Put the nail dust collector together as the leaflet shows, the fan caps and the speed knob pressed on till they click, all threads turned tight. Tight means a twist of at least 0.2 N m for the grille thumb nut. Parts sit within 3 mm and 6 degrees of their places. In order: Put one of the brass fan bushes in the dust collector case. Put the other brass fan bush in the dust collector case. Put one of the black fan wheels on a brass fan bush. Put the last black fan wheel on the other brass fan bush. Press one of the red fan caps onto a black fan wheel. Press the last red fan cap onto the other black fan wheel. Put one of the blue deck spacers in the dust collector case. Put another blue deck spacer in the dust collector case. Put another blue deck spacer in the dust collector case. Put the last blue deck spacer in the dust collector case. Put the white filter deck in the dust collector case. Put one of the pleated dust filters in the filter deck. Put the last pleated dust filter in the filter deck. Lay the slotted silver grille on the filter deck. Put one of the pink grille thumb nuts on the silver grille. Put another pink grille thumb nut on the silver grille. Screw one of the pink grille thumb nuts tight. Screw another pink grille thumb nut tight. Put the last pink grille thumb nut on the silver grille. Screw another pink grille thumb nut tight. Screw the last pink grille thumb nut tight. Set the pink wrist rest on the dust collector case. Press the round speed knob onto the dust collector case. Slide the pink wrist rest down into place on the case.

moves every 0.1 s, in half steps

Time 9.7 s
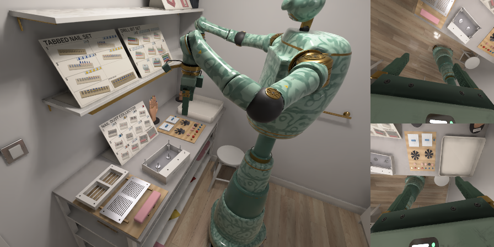C533 R527597627500600500516500599110e596557609 L508589417500600500516500599110e555558369

B501502498
B505507495
B509513490
B513520485
B518526480
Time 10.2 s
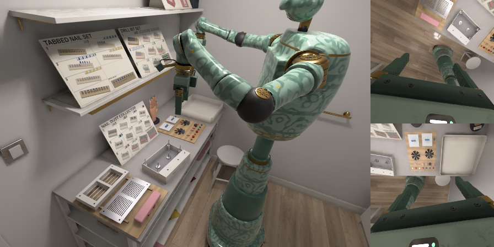C533 R527597625500600500520500598110e595557605 L501589416499600500520500598110e548558366

B521530477
B524534474
B526536472
B527538470
B527539470
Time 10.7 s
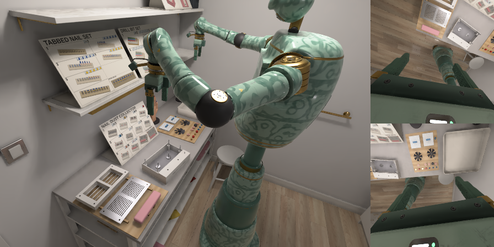C533 R526597618500600500529500596110e592557593 L478589413500600500530500596110e521558359

B527539470
B526537472
B524534474
B522531476
B518526480
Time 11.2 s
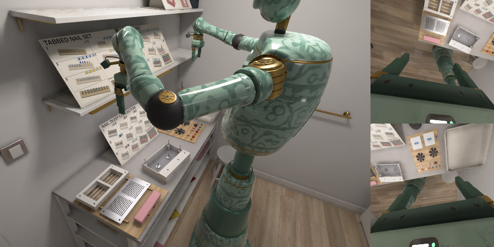C533 R523597612500600500539500592110e587557580 L456589412500600500539500592110e493558354

B514520485
B509514490
L505496502500500500500 B505508495
hold
hold
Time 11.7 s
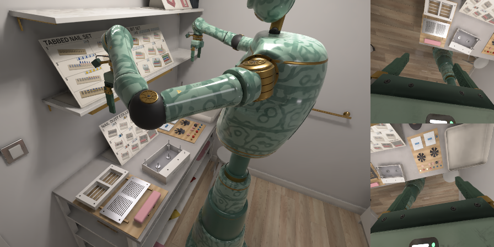C533 R522597610500600500541500591110e585557575 L450589412500600500541500591110e483558353

hold
hold
hold
hold
R502504499 L502504499
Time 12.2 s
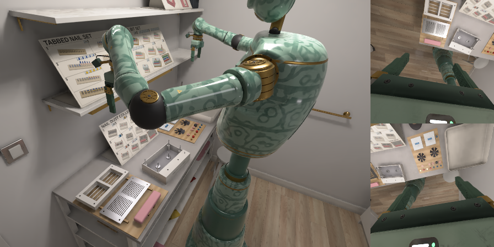C533 R523597610500600500541500591110e585557575 L450589412500600500541500591110e483558353

R503514501e500514500 L503514501e501496493
R503526501e500524500 L500524500e501498491
R500534500e501532502 L499532498e501508493
R499540498e501538502 L499540498e501522493
R499550498e503546501 L501550497e502532495
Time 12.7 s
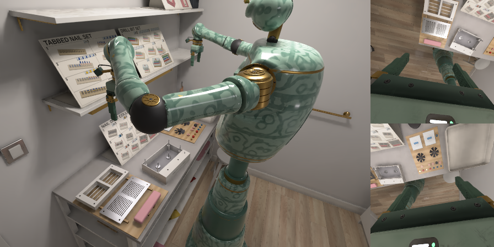C533 R523606610500600500541500591110e585564576 L450598412500600500541500591110e484560352

R500552500e503548501 L502552499e500536496
R502552499e500548500 L502552499e499540496
R502542499e500542500 L500542500e499534498
R500532500e500534500 L500532500e499528498
R500530500e501532502 L500530500e499528498
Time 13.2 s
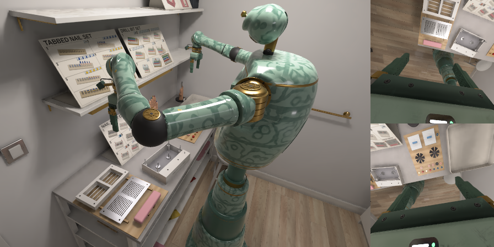C533 R523617610500600500541500591110e585575576 L450610413500600500541500591110e484569351

R502542499e501542502 L502542499e499536498
R502544499e501544502 L502544499e499538498
R500542500e501542502 L502542499e499538498
R500542500e501544502 L500542500e499538498
R502544499e501546502 L500544500e498540501
